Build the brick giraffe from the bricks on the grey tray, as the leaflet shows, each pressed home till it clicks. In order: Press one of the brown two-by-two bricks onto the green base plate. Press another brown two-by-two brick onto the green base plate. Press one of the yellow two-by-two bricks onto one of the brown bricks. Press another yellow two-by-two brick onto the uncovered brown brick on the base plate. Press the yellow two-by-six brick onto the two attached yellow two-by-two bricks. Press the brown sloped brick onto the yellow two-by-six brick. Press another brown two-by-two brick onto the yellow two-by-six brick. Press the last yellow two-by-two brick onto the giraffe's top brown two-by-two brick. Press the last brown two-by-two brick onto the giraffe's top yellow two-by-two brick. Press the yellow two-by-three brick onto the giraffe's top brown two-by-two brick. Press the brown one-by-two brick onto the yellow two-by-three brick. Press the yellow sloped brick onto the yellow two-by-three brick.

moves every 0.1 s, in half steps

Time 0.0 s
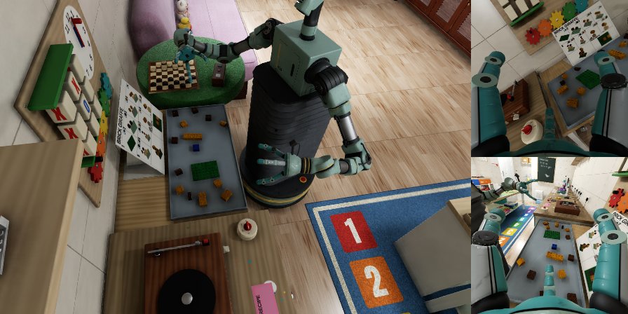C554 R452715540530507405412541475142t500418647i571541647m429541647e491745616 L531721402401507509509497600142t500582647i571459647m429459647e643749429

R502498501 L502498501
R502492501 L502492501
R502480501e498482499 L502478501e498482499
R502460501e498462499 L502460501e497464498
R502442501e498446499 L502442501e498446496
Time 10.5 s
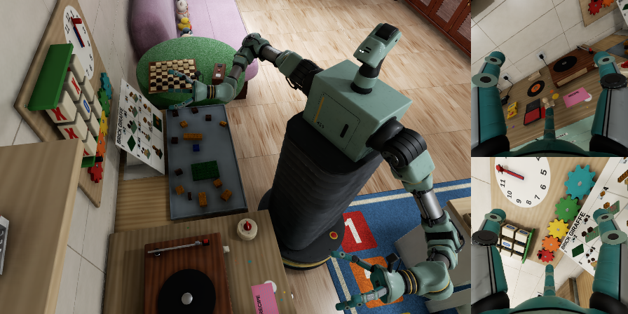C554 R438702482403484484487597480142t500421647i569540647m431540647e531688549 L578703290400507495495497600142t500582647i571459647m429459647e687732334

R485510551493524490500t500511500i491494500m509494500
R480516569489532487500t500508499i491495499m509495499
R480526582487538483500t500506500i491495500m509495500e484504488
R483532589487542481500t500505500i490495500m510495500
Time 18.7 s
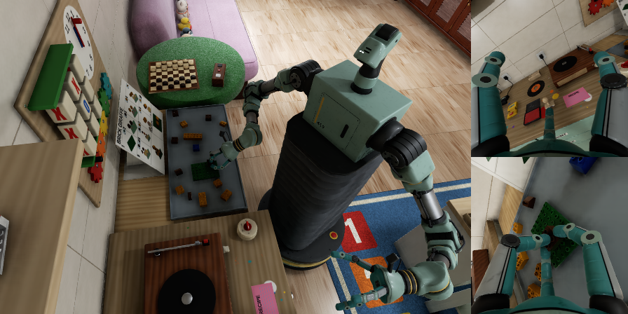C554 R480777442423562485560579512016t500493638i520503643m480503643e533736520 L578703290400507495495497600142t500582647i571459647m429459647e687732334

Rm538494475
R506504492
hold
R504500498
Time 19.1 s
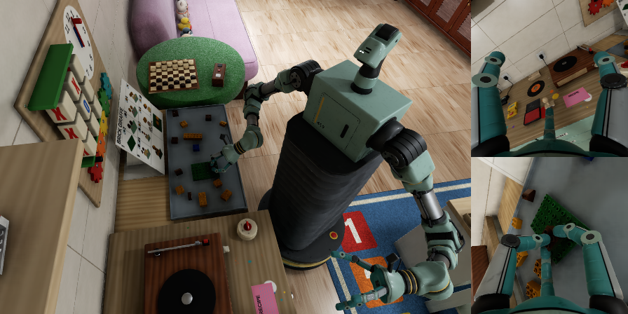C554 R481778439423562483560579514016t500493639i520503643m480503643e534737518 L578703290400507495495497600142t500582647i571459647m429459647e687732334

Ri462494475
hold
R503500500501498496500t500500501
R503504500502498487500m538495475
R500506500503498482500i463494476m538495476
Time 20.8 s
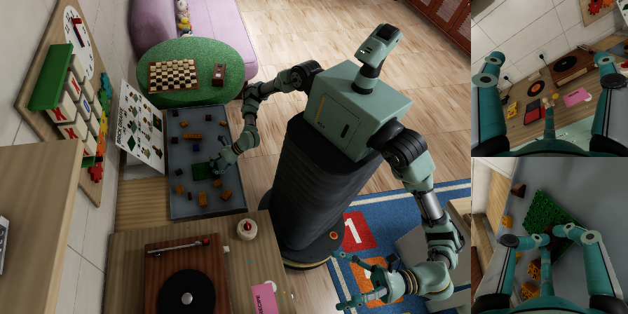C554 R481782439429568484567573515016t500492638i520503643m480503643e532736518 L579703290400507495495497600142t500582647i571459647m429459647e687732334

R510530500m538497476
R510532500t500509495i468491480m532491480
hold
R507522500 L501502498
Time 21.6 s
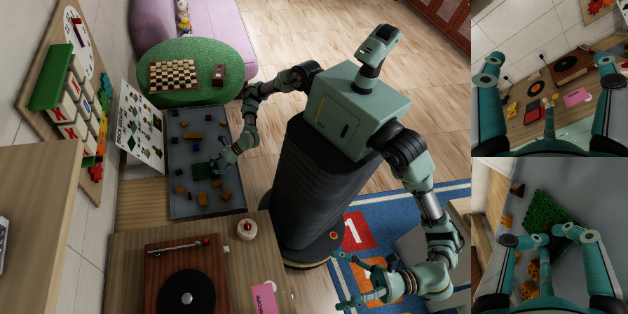C554 R481782439430569484567572516017t500491638i520500643m480500643e532736518 L578703290400507495495497600142t500582647i571459647m429459647e687732334

hold
hold
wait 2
R504498498t500505497i483494491m517494491
R504494498t500499500i499500500m501500500
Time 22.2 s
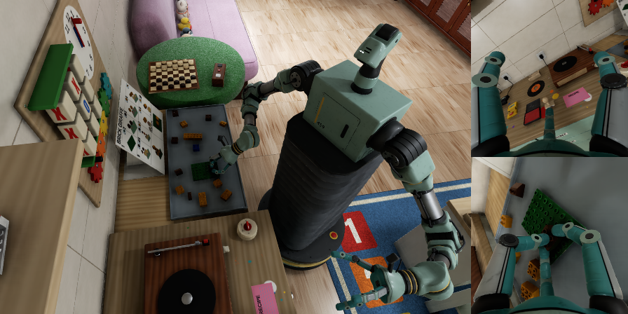C554 R481782439430570484568572516017t500491639i521501643m479501643e532736518 L578703290400507495495497600142t500582647i571459647m429459647e687732334

R504488498i501501500m499501500
R504482498t500497500i502501500m498501500
R503474500t500496501i502502500m498502500
R503468500t500488504i506507501m494507501
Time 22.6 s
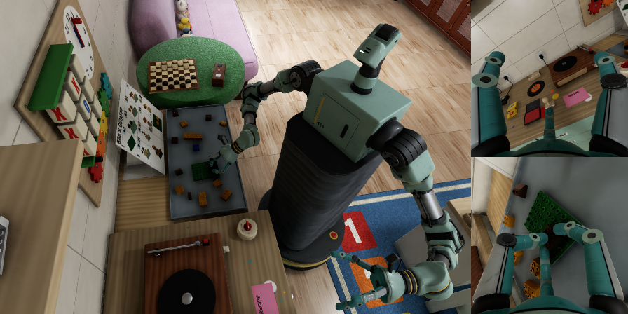C554 R481780439430570484568572516023t500489639i523502644m476502644e531736518 L578703290400507495495497600142t500582647i571459647m429459647e687732334

R503460500t500483506i506511502m494511502
R500454503t500484505i504511502m496511502
R483454517t500489504i502508502m498508502
R460456538499502502500t500494502
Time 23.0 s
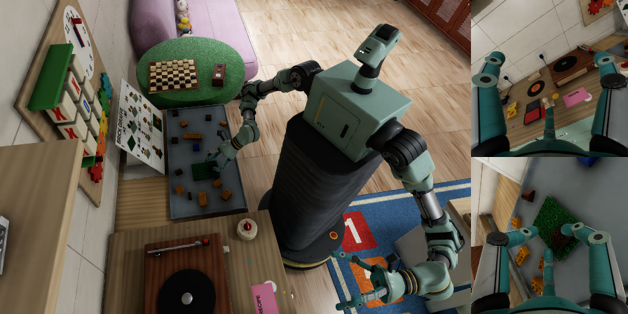C554 R480773440430570484568572516046t500470645i528514646m472514646e529734519 L578703290400507495495497600142t500582647i571459647m429459647e687732334

R434460561499506504500i500502501m500503501
R414464578498510506500
R404472589498512506500t500499501i500501500m500501500
R398478594500514507500
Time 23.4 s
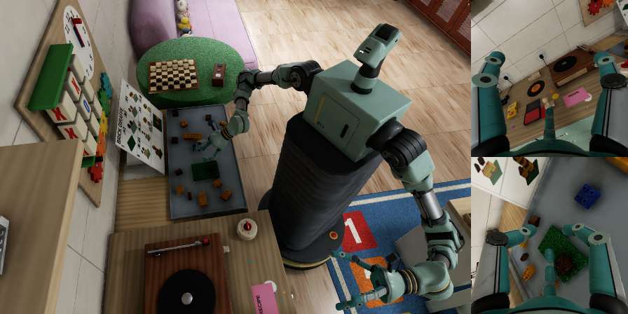C554 R466768452427568487567574512049t500468646i528516647m472516647e524722527 L578703291400507495495497600142t500582647i571459647m429459647e687732334

R397486596500514507500
R395492597500514507500
R395498597499514509500
R395506597499514509500
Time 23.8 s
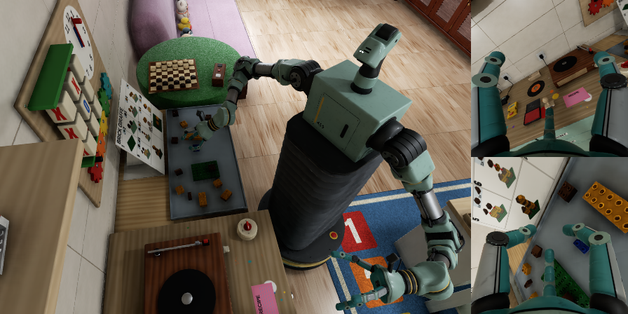C554 R449767468424565493564576506049t500468647i528516647m472516646e521709534 L578703290400507495495497600142t500582647i571459647m429459647e687732334

R406516590499514509500
R418524579500512507500
R439528560
R460526542500506503500
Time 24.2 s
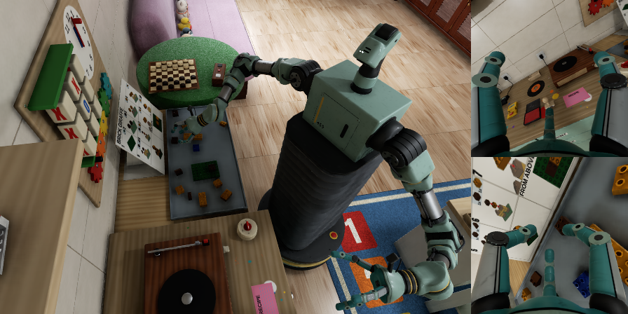C554 R437770479422562497562578502049t500468647i528516647m472516646e521706535 L578703290400507495495497600142t500582647i571459647m429459647e687732334

R479518522
hold
hold
R503500502
hold
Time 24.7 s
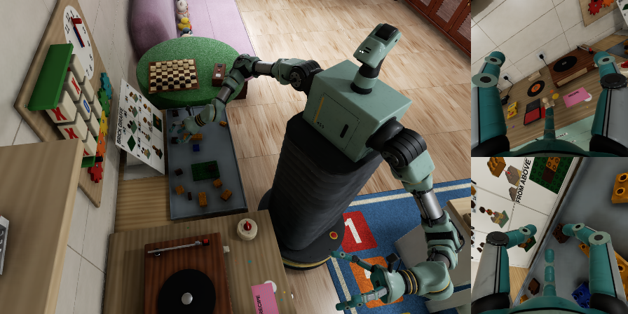C554 R434773482421562498562579502049t500468647i528516647m472516646e521707535 L578703290400507495495497600142t500582647i571459647m429459647e687732334

hold
R500510503t500501500i499500500m501500500
R496522502
R489534502
R487540501
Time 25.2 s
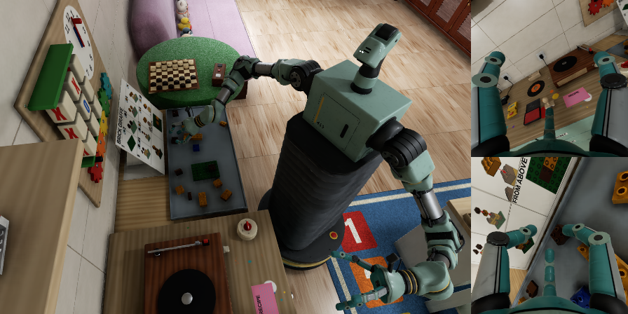C554 R432776482421562498562579502048t500468647i528516647m472516646e521709534 L578703290400507495495497600142t500582647i571459647m429459647e687732334

R488536499
R491528499
hold
hold
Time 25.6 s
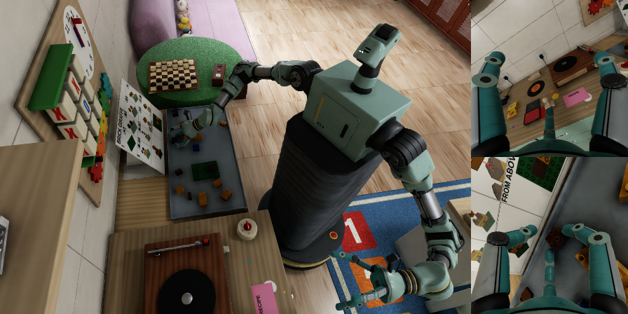C554 R430781482421562498562579502048t500468647i528516647m472516646e521713531 L578703290400507495495497600142t500582647i571459647m429459647e687732334

hold
R504500501
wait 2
Rt500509500i493496500m507496500
Rt500512500i490494500m510494500
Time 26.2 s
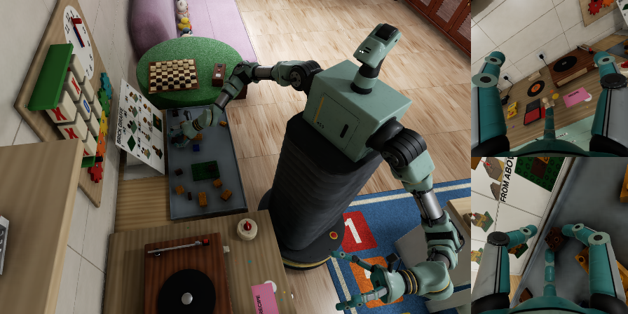C554 R430781482421562498562579502045t500470647i527516647m473516646e521713531 L578703290400507495495497600142t500582647i571459647m429459647e687732334

Rt500503500i498498500m502498500
Rt500508497i489494496m510494496
Rt500516491i477488487m522488487
Rt500527485i466482477m533481477
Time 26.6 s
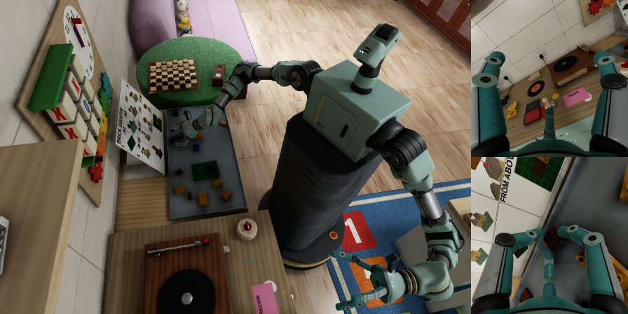C554 R430781482421562498562579502026t500483644i521509645m479509645e521713531 L578703290400507495495497600142t500582647i571459647m429459647e687732334

Rt500522487i466483476m535483476
Rt500512493
Rt500507496i466489477m534490478
hold
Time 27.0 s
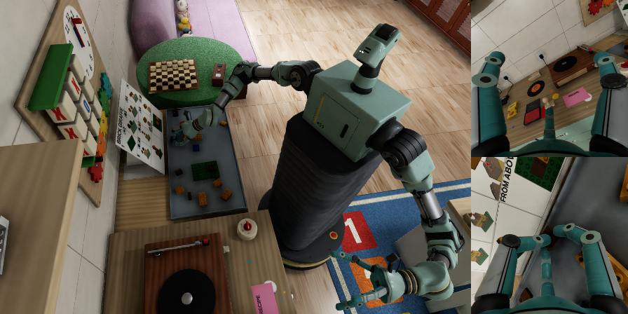C554 R430781482421562498562579502016t500494638i520504644m479504644e521713531 L578703290400507495495497600142t500582647i571459647m429459647e687732334

R504496501t500506496i466490478m533491479
R504492501
R504486501
R504478501t500506497i466491478m534491479
R508466496
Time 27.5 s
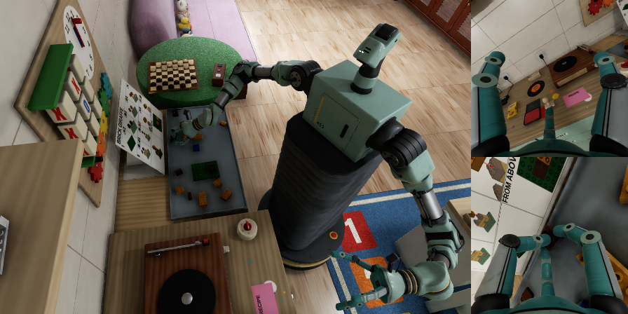C554 R430780482421562498562579502016t500494638i520504644m479504644e521712531 L578703290400507495495497600142t500582647i571459647m429459647e687732334

R515452486502498501500i465491477m535491478
R531444468502496501500m535492478
R549446442500492500500i466492478m534492479
R565456421500490500500i466492479m534493480
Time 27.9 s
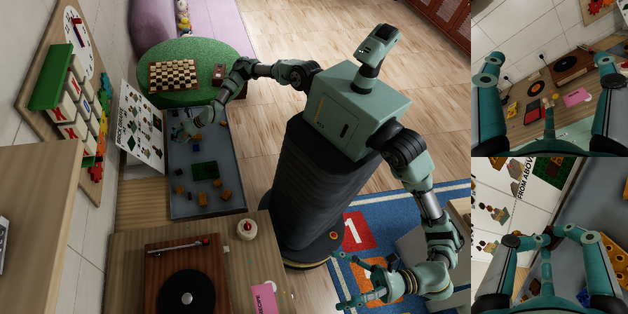C554 R433772478421562497562579503016t500494639i520504644m479504644e520708533 L578703290400507495495497600142t500582647i571459647m429459647e687732334

R575470406500488500500t500505497i466493479
R583484399500488500500m533493480
R584494398500486500500t500504498
R584504398500486500500i467493480m533494481e512574452
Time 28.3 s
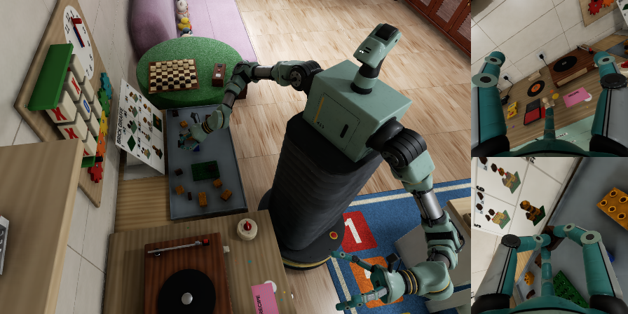C554 R445769463422562491561579507016t500494639i520504644m479504644e520714530 L578703290400507495494497600142t500582647i571459647m429459647e687732334

R584512398500486500500t500503499e514578446
R583520399500488500500
R577526403499488502500i467494480
R570530413499490502500t500502499i468495482m532495482
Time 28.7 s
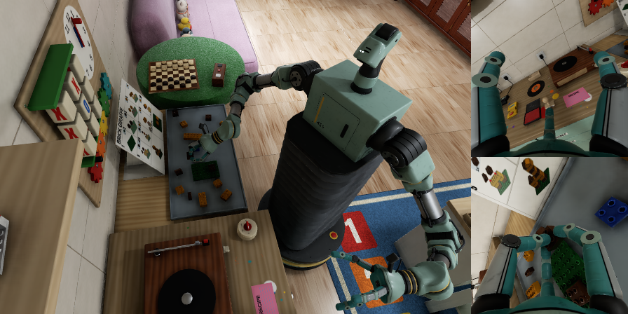C554 R456771449423562487561579511016t500494639i520504644m479504644e523726522 L578703290400507495495497600142t500582647i571459647m429459647e687732335

R560532427500492500500t500501499i469495482m531496483
R545532444500494500500t500501500i469496483m531496484
R533528462t500500501i470496483
R522522476t500501500i467495480m532495481
